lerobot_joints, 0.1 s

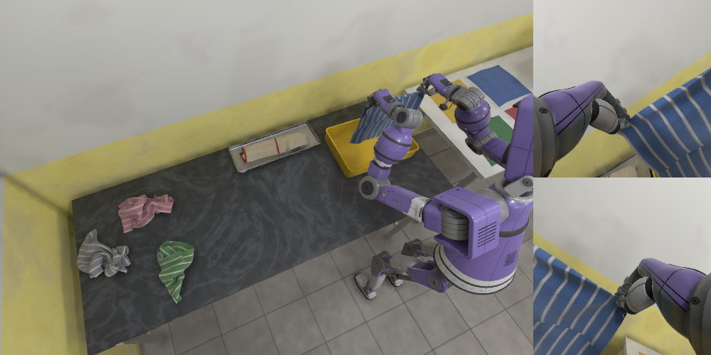R joints 71 18 -30 116 7 -98 35, 576 -114 402, 49 -3 -87, 87 -4 49, 0, tips 15 42 123, 22 52 126, 4 51 125, -13 47 121. L joints 67 15 -21 115 10 -94 24, 585 119 403, 49 -2 -87, -87 4 -49, 0, tips 16 -42 124, 23 -54 127, 7 -51 125, -13 -47 122. Torso joints 499. Base. Camera -30 866 1308, 45 -19 -87, -39 -92 0
{"right_j1.pos": 70.7, "right_j2.pos": 18.4, "right_j3.pos": -29.5, "right_j4.pos": 116.5, "right_j5.pos": 7.2, "right_j6.pos": -98.0, "right_j7.pos": 35.0, "right_grip.pos": 0, "right_thumb_x.pos": 14.6, "right_thumb_y.pos": 42.4, "right_thumb_z.pos": 122.7, "right_index_x.pos": 22.2, "right_index_y.pos": 52.2, "right_index_z.pos": 126.2, "right_middle_x.pos": 4.2, "right_middle_y.pos": 51.3, "right_middle_z.pos": 124.7, "right_ring_x.pos": -12.8, "right_ring_y.pos": 47.2, "right_ring_z.pos": 121.2, "left_j1.pos": 67.5, "left_j2.pos": 15.0, "left_j3.pos": -21.1, "left_j4.pos": 114.8, "left_j5.pos": 10.2, "left_j6.pos": -93.5, "left_j7.pos": 24.2, "left_grip.pos": 0, "left_thumb_x.pos": 16.4, "left_thumb_y.pos": -42.0, "left_thumb_z.pos": 124.2, "left_index_x.pos": 22.6, "left_index_y.pos": -54.0, "left_index_z.pos": 126.7, "left_middle_x.pos": 7.3, "left_middle_y.pos": -50.9, "left_middle_z.pos": 125.4, "left_ring_x.pos": -12.7, "left_ring_y.pos": -47.4, "left_ring_z.pos": 121.7, "t1.pos": 499.0, "forward.pos": 0.0, "left.pos": 0.0, "turn_left.pos": 0.0}

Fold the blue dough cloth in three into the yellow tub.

{"right_j1.pos": 70.7, "right_j2.pos": 18.4, "right_j3.pos": -29.5, "right_j4.pos": 116.5, "right_j5.pos": 7.2, "right_j6.pos": -98.0, "right_j7.pos": 35.0, "right_grip.pos": 0, "right_thumb_x.pos": 19.6, "right_thumb_y.pos": 73.3, "right_thumb_z.pos": 105.5, "right_index_x.pos": 18.1, "right_index_y.pos": 26.3, "right_index_z.pos": 113.4, "right_middle_x.pos": 5.0, "right_middle_y.pos": 41.2, "right_middle_z.pos": 119.5, "right_ring_x.pos": -12.8, "right_ring_y.pos": 47.0, "right_ring_z.pos": 121.1, "left_j1.pos": 67.4, "left_j2.pos": 15.0, "left_j3.pos": -21.1, "left_j4.pos": 114.8, "left_j5.pos": 10.2, "left_j6.pos": -93.5, "left_j7.pos": 24.2, "left_grip.pos": 0, "left_thumb_x.pos": 20.2, "left_thumb_y.pos": -78.2, "left_thumb_z.pos": 104.1, "left_index_x.pos": 18.3, "left_index_y.pos": -28.3, "left_index_z.pos": 114.0, "left_middle_x.pos": 5.2, "left_middle_y.pos": -39.5, "left_middle_z.pos": 119.5, "left_ring_x.pos": -12.7, "left_ring_y.pos": -47.3, "left_ring_z.pos": 121.7, "t1.pos": 499.0, "forward.pos": 0.0, "left.pos": -8.1, "turn_left.pos": 0.0}
